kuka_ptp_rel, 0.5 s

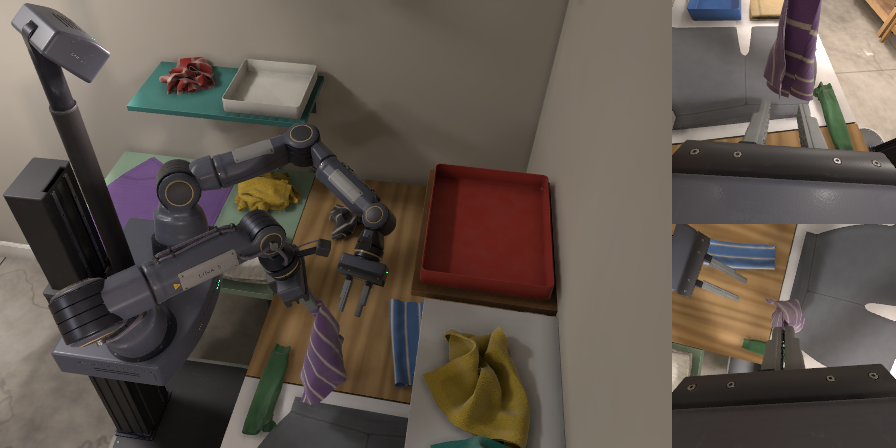R joints 39 25 75 97 -49 72 26, 482 -162 1165, 33 10 -94, 29 -96 0, 2. L joints 24 74 62 72 -23 61 -80, 542 -38 999, -20 -82 -53, -97 23 0, 31. Torso joints 565. Base. Camera 681 -927 2154, -13 70 -70, 99 16 -2

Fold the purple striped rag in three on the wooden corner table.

R: GRIP(3.9)
L: PTP_REL {A1 1.66, A2 0.55, A3 -0.31, A4 4.56, A5 0.08, A6 -7.59, A7 1.89}
L: GRIP(28.0)
